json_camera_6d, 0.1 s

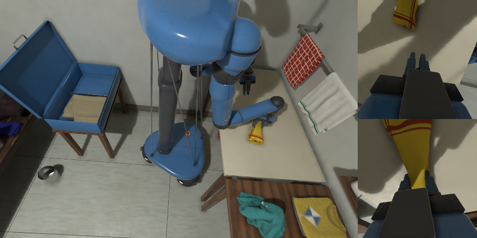R 506 41 1143, -10 57 81, 96 26 -6, 38. L 456 -178 1206, 14 82 55, -99 6 16, 14. Base. Camera 1215, 10 -58 -81
{"right": {"position": [0.506, 0.041, 1.143], "rotation": [0.243, -0.778, 0.579, 0.965, 0.257, -0.059], "gripper": 0.038}, "left": {"position": [0.456, -0.178, 1.206], "rotation": [-0.097, 0.568, -0.818, -0.986, 0.058, 0.157], "gripper": 0.014}, "base": [0.000, 0.000, 0.000]}

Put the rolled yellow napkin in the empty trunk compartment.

{"right": {"position": [0.507, 0.036, 1.136], "rotation": [0.243, -0.778, 0.579, 0.965, 0.256, -0.060], "gripper": 0.034}, "left": {"position": [0.456, -0.178, 1.206], "rotation": [-0.097, 0.568, -0.818, -0.986, 0.058, 0.157], "gripper": 0.014}, "base": [0.000, 0.000, 0.000]}
